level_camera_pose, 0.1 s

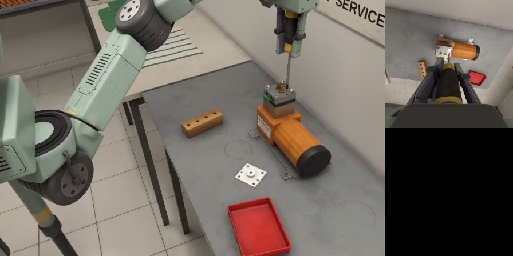R 179 380 704, -1 100 0, 48 0 -88, 24. Base. Camera 665, -7 64 76, 99 11 0
R545595426499600500548500412024 B500500500

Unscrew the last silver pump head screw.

R544595426499600500500500400000
